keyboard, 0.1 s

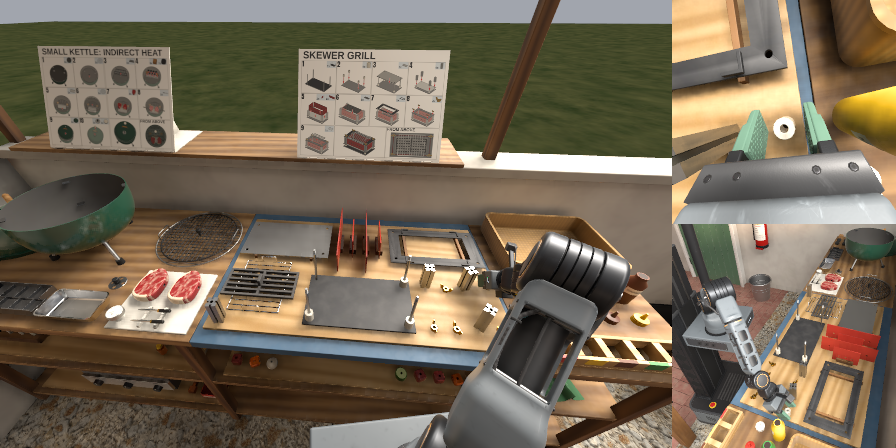R 491 678 538, 5 79 61, 100 0 -9, 46. Base. Camera 718, 0 63 77, 100 0 0

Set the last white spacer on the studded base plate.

> x40
